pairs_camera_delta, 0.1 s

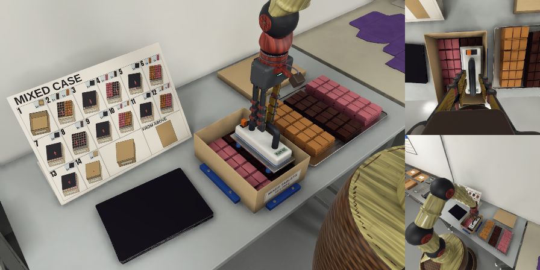R 163 -44 945, 1 73 68, 80 -42 44, 32. Base. Camera 778, -1 -72 -69

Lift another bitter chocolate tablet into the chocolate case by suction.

position x=-23 y=-10 z=+32 rotation rx=+0.0 ry=+0.1 rz=+0.0 | base forward=+0 left=+0 turn_left=+0.0
